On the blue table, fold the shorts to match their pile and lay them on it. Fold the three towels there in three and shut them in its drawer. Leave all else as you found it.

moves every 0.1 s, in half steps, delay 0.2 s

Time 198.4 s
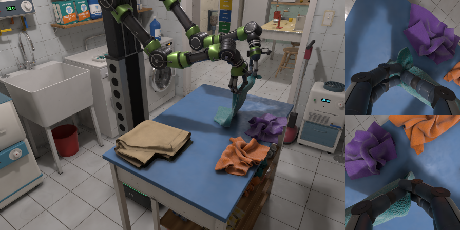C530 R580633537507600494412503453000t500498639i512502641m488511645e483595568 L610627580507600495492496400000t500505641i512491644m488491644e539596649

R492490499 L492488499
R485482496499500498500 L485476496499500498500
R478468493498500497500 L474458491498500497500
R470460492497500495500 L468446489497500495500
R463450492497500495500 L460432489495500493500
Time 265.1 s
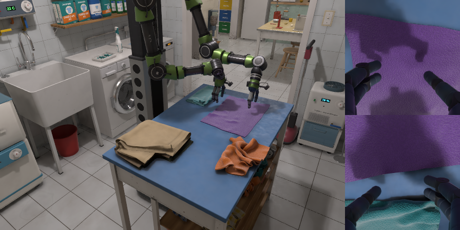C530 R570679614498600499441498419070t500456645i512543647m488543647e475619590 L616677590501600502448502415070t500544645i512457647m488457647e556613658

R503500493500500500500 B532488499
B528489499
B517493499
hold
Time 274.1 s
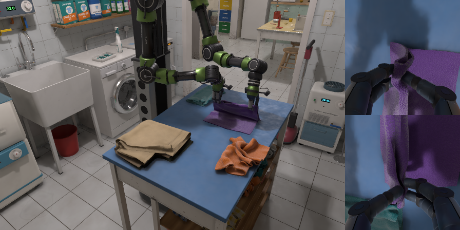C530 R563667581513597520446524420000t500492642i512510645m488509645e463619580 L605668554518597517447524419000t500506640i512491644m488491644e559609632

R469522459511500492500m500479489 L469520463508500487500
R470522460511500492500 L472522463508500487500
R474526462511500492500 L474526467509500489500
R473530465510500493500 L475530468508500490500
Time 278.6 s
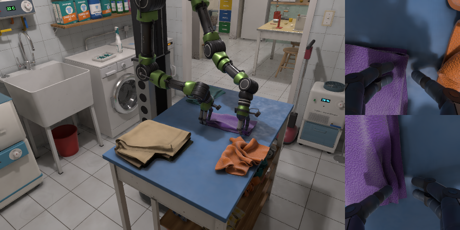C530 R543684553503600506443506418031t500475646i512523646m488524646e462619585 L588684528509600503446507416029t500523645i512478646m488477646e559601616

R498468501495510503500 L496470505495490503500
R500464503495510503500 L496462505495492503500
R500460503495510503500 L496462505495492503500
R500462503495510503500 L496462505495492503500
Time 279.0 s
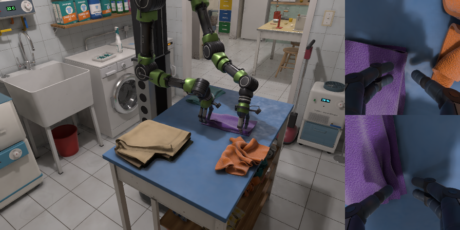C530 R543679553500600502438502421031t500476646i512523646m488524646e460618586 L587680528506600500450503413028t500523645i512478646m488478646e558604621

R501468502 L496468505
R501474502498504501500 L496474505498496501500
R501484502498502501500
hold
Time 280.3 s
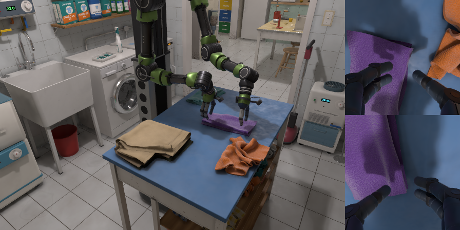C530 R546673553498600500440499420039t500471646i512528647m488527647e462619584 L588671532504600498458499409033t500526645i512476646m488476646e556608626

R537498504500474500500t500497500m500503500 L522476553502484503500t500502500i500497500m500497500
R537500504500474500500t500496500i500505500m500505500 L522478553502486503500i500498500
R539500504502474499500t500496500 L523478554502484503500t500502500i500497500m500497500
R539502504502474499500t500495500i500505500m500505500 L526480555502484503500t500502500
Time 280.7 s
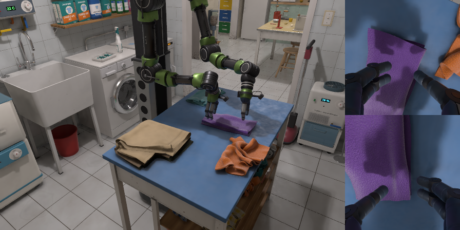C530 R552673553498600499452498412047t500467646i512532647m488532647e467620581 L591667540502600499465499406037t500528645i512473646m488473646e555611633

R542502505500472500500 L528482558501482502500t500503500i500498500m500498500
R548504506500472500500t500495500i500505500m500505500 L530484560501482502500
R552508505500472500500 L531486561500480500500t500503500i500498500m500497500
R556514507500472500500t500495500i500506500m500506500 L532486563500480500500i500498500m500498500
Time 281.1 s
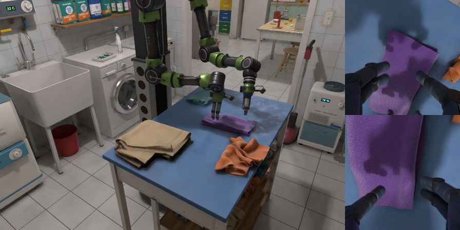C530 R558674554498600499466499406057t500462646i512537647m488537647e475620577 L595664549500600500474500403042t500530645i512471646m488471646e554613639

R558516506500470500500i500504500m500504500 L533488565500480500500t500502500i500497500m500497500
R555518505500470500500t500495500i500505500m500505500 L534488566500480500500
R551520503500470500500 L535488568502478499500t500503500i500497500m500497500
R541522503500472500500t500494500i500505500m500505500 L538488569502478499500t500502500
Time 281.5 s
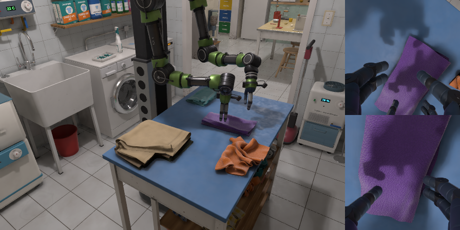C530 R569677555498600499484499401069t500456646i512543647m488543647e487618571 L602662560500600499487499401048t500533645i512468646m488468646e552616647

R532522504500472500500t500496500 L540486567500478500500t500503500i500497500m500497500
R519520503500478500500t500497500i500504500m500504500 L540486567496478498500
R508520501500484500500t500498500 L541484569490476497500t500503500i500497500m500497500
R501520502 L542484571487474495500
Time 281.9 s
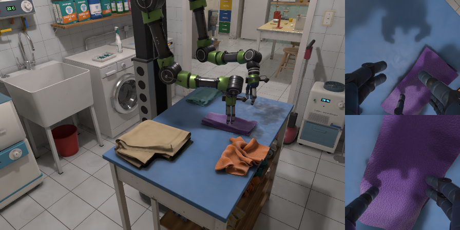C530 R575680555498600499498499400078t500451646i512547647m488547647e494617569 L608660570500600499498499400053t500535645i512466646m488466646e551617651

R498520501 L545484571484474494500t500503500i500497500m500498500
R498520501 L543484568484476494500t500502500m500498500
R498518501 L538486561485478496500
R497516500 L530488550488482496500
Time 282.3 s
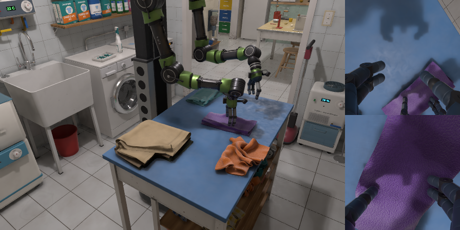C530 R575683555498600499503499400082t500450646i512549647m488549647e497616568 L615658581503600492512491401058t500538645i512463646m488463646e547619658

R497512500 L522492536490486497500
R497510500t500501500 L512494521
L505498511499496498500
hold
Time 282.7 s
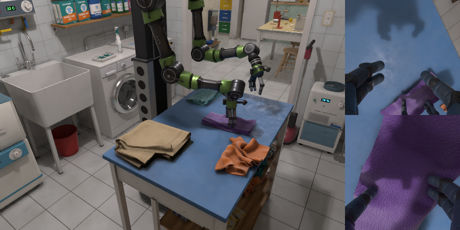C530 R576685555498600499503499400082t500449646i512549647m488549646e497616568 L620656589506599485522484404060t500539645i512462646m488462646e543619663

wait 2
L499498498
Rt500502500
L498498497
L498498497
hold
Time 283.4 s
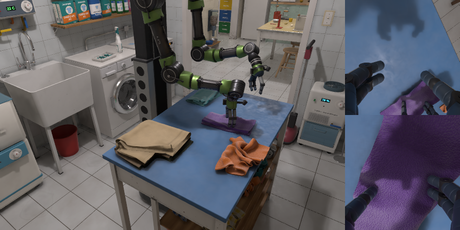C530 R576685555498600499504499400082t500449645i512549646m488549646e497616568 L621656590507599485523484404060t500539645i512462646m488462646e543619663

L499498498
Rt500502500
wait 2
R488508501502504499500t500502501
R480506502502508499500
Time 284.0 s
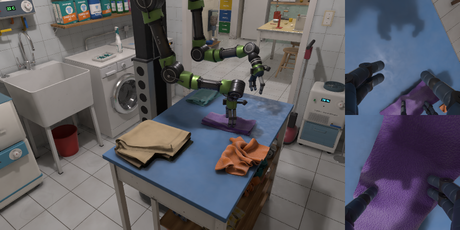C530 R576685555498600498504499400082t500450645i512549646m488549646e497616568 L621655590507599485523484404060t500539645i512462646m488462646e543619663

R466506504502512499500m500500501
R453506506500516500500
R444506507501520502500
R442506508501526502500
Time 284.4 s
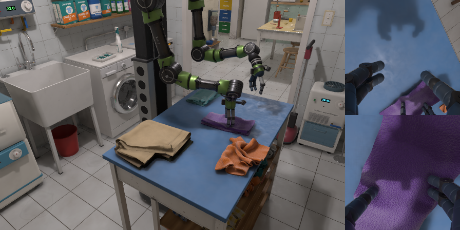C530 R573685555499600499499499400081t500451646i512549646m488550647e495617569 L621656589507599485523484404060t500539645i512462646m488462646e543619663

R444504507501530502500i500499501m500499500
R450504508500534500500
R453506506500536500500
R456506507500538500500t500499500
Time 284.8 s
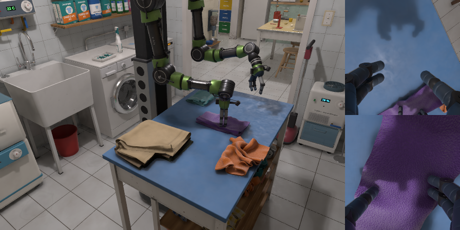C530 R565685556499600499485499401081t500451646i512549647m488549647e486619572 L620655590507599485523484404060t500539645i512462646m488462646e543619663

R457506505501538502500
R459504507501538502500
R461504508500538500500
R463504506500538500500
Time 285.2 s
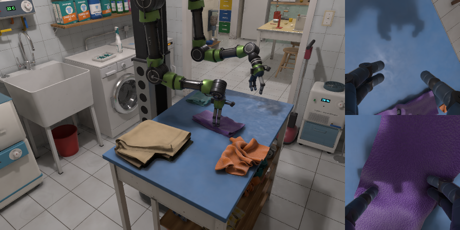C530 R559685557499600499465499406081t500450646i512548647m488549647e476620576 L621655589507599485523484404060t500539645i512462646m488462646e543619663

R465506505500538500500i500500499
R465504505500538500500
R466504504500540500500
R467504506500540500500i500501500m500499500
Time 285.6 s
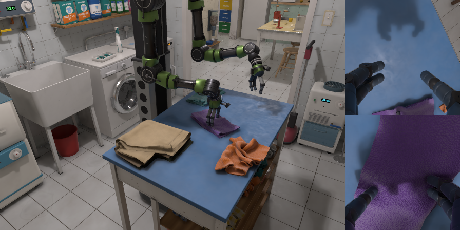C530 R554685558499600499447499416081t500450646i512548647m488549647e468620580 L621655589507599485523484404060t500539645i512462646m488462646e543619663

R467504506500540500500i500502500
R467504506500538500500
R467504506500538500500t500501500
R467504506500538500500i500502501
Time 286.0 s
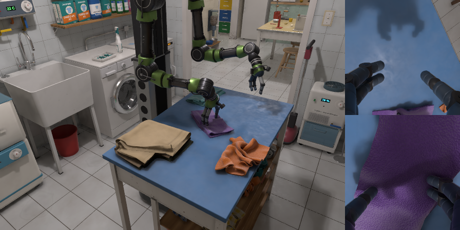C530 R550685558499600499429499429081t500449646i512548646m488548647e461619583 L621655589507599485523484404060t500539645i512462646m488462646e543619663

R469504507500538500500m500501500
R470504506500538500500
R470504506500538500500
R470504506498538501500
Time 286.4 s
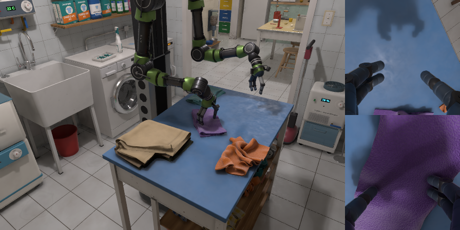C530 R545685559499600500416499445082t500449645i512549647m488549647e455617586 L621655589507599485523484404060t500539645i512462646m488462646e543619663

R470504506500538500500
R472504505500538500500t500502500
R473504507500538500500i500502500
R475504506500538500500
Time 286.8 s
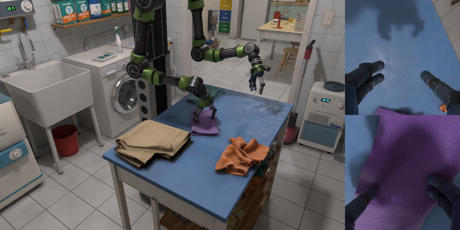C530 R541685560499600499407499464082t500449645i512549647m488549647e449616589 L621655589507599485523484404060t500539645i512462646m488462646e543619663

R476504507500536500500
R479502505500532500500
R482502505500526500500
R486504505500520500500
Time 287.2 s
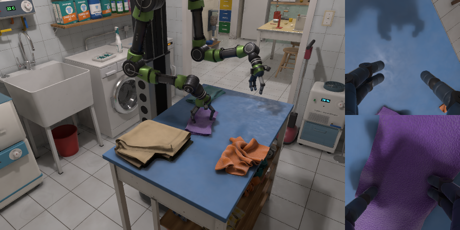C530 R538685560499600500401499484082t500450645i512549647m488549647e443614590 L621655589507599485523484404060t500539645i512462646m488462646e543619663

R490504502
Ri500502499
hold
hold
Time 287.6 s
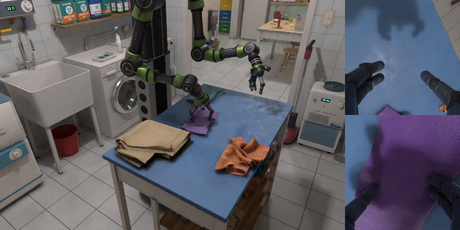C530 R536685560499600500400499494081t500450645i512549647m488549647e440613590 L621655589507599485523484404060t500539645i512462646m488462646e543619663

hold
Ri500501500 B499500500
B498500500
B497500500
Ri500501501 B496500500
B494500500
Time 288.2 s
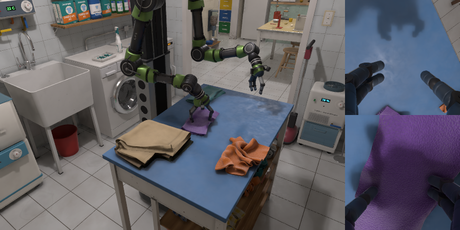C530 R536685561499600500400499494082t500450645i512549646m488549647e440613590 L620656590507599485523484404060t500539645i512462646m488462646e543619663

B493500500
B492500500
B492500500
B491500500
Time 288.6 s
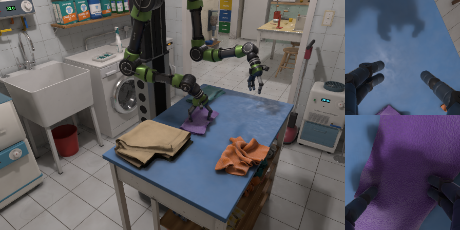C530 R534685562499600500400499495081t500450645i512549647m488549647e438613592 L619656591507599485523484404060t500539645i512462646m488462646e541619665

Rm500501500 B491500500
B490500500
B490500500
B489500500
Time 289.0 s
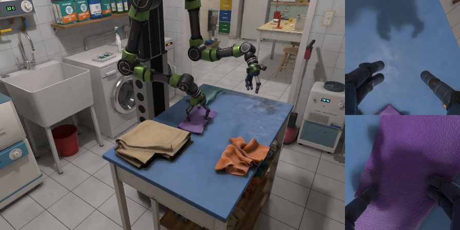C530 R531685564499600500400499495081t500450645i512549647m488549647e435613594 L615655593507599485523484404060t500539645i512462646m488462646e538619667

Rt500501501 B489500500
B488500500
B489500500
Rt500501500i500501500 B489500500
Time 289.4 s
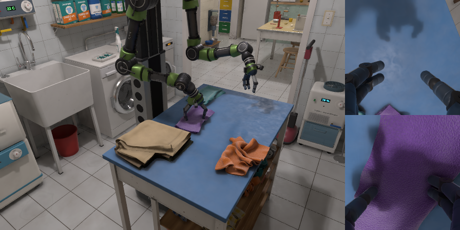C530 R527685566499600500400499495082t500450645i512549647m488549647e431613596 L612655595507599485523484404060t500539645i512462646m488462646e534619669

B489500500
B489500500
B490500500
B491500500
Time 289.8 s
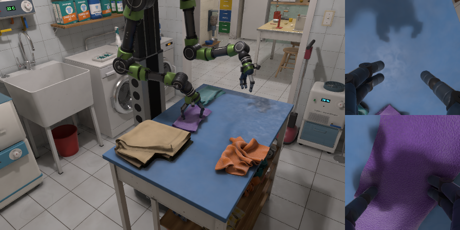C530 R524685569499600500400499495082t500450646i512549647m488549647e428613599 L608656598507599485523484404060t500539645i512462646m488462646e531619672

B492500500
B493500500
B493500500
B494500500
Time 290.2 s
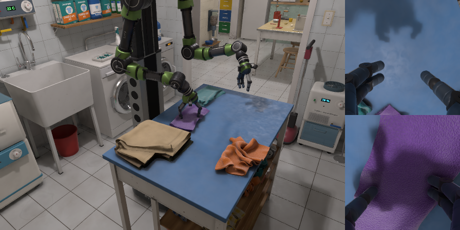C530 R520685571499600500400499495082t500450646i512549647m488549647e424613601 L605655600507599485523484404060t500539645i512462646m488462646e527619674

B495500500
B496500500
B497500500
hold
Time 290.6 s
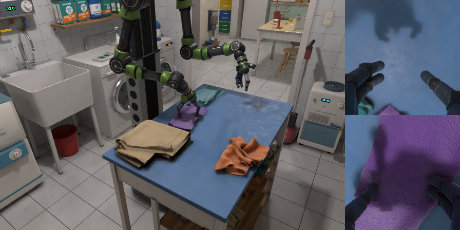C530 R518685573499600500400499495082t500450646i512549647m488549647e422613603 L603655602507599485523484404060t500539645i512462646m488462646e525619675

B499500500
Rt500501499 B498500500
B496500500
B494500499
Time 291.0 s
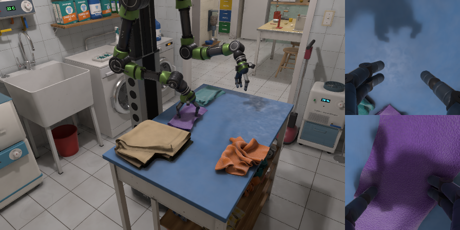C530 R518685573499600500400499495082t500450646i512549647m488549647e422613603 L602655602507599485523484404060t500539645i512462646m488462646e525619676

Ri500501499 B492500499
B490500500
Rt500501501 B490500501
B490500500
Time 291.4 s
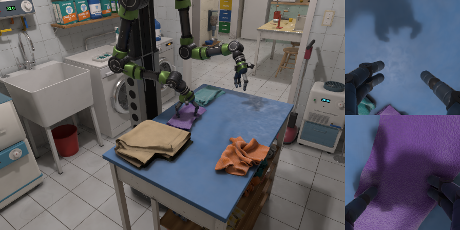C530 R515685575499600500400498495081t500450645i512549646m488549647e419613605 L600655604507599485523484404060t500539645i512462646m488462646e522619678

Ri500501501 B492500500
B493500500
Ri500501501
B498500500
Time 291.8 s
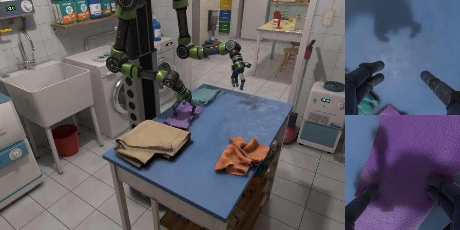C530 R512685577499600500400499495082t500450645i512549646m488549647e416613607 L597655606507599485523484404060t500539645i512462646m488462646e520619680

hold
Rt500502500
hold
Rm500501500
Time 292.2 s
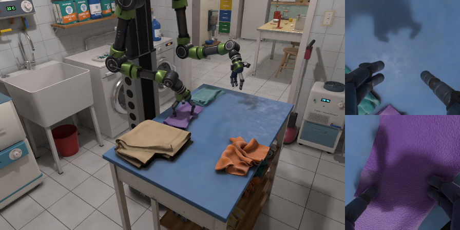C530 R511685577499600500400499495082t500450645i512549647m488549647e416613607 L596655606507599485523484404060t500539645i512462646m488462646e519619680

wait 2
R497500502500502500500t500501501i500501500
R497500502500506500500
R493502505500512500500
R492504506500516500500
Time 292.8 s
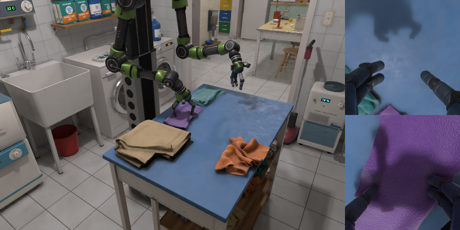C530 R512685577499600500400499495081t500450646i512549647m488549646e416613607 L596655606507599485523484404060t500539645i512462646m488462646e519619680

R490506507500518500500
R489506505500518500500t500500499
R489508505500516500500
R491508504500512500500
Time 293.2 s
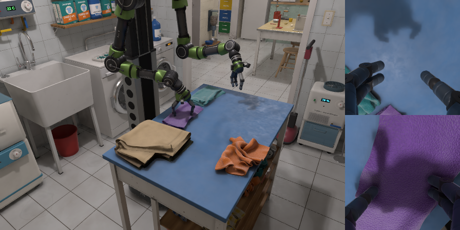C530 R511685578499600500400499504082t500450646i512549647m488549646e414612606 L596655606507599485523484404060t500539645i512462646m488462646e519619680

hold
Rm500500501
Rt500501501
hold
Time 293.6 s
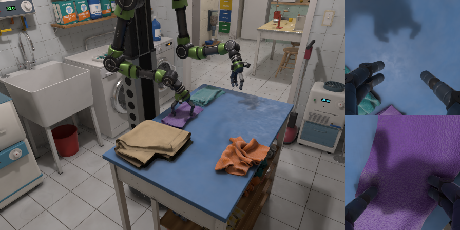C530 R510685578499600499400499509082t500450645i512549647m488549646e413612606 L596655606507599485523484404060t500539645i512462646m488462646e519619680

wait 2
R495496503500500500500t500501500i500500499m500499500 L493502490500506500500
R495482503500498500500i500500499m500501500 L485506479503512500500
R495466503500494500500t500506500i500496500m500497500 L476512463504520502500
R498452501502490499500t500511500i500492501m500492500 L470514453507526503500
R503446493502484496500t500513499i500489500m500490499 L465514446505530504500
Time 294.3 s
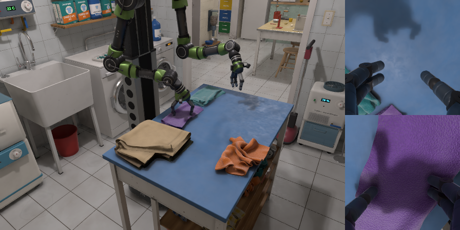C530 R510684578499600499400499508081t500450646i512548646m488549647e412612606 L595656604506599485519485403060t500539645i512462646m488462646e520619679

R510446483504478495500i500492500 L464512445504530502500
R522452462504474492500t500501500i500498500m500498500 L462512449501526502500
R539454441506474491500t500496500i500502500m500501500 L464510452500524500500
R553460419505474489500t500490500i500508500m500506500 L466510458500522500500
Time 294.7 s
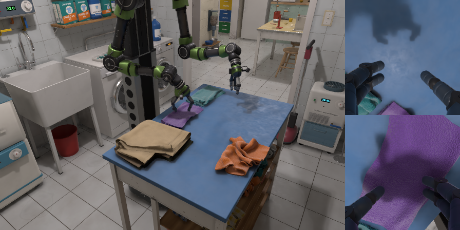C530 R511675577500600501400500499058t500463645i512538646m488540646e414612609 L589659596502599488503488401060t500539645i512462646m488462646e523618675

R564464404505472489500t500495500i500503500m500502500 L469510459500522500500
R569470393505472489500t500494500i500505500m500504500 L470508460501522502500
R570474387505472489500t500497500i500502500 L470508460501522502500
R567478390505472489500 L467508460500522503500
